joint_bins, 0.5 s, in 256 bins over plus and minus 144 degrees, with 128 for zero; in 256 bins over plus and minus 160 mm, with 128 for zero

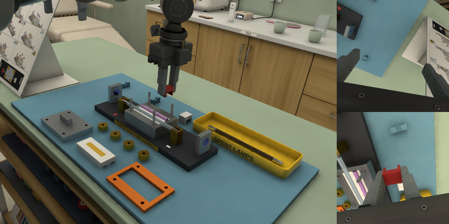R joints 100 2 -133 37 -73 42 -129, 684 -217 939, -5 2 -100, 96 -26 -5, 28. L joints 121 -7 -128 54 -76 48 146, 627 69 1098, 0 0 -100, 0 100 0, 110. Torso joints 714. Camera 50 -554 1258, 78 40 -48, 49 -87 7

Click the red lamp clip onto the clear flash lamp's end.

131 130 136 146 129 124 143 42 128 128 127 127 128 129 128 255 127
